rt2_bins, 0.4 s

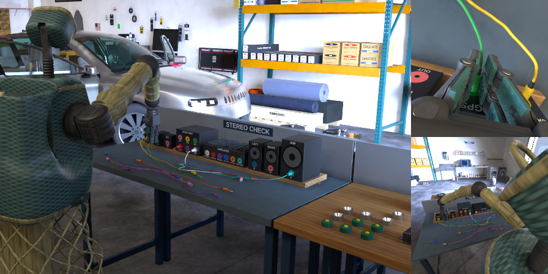R 895 147 67, -1 0 -100, 21 98 0, 11. Camera -1291 -1556 711, 83 51 -22, 53 -85 1

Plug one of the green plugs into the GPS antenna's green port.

0 127 128 128 128 128 128 186
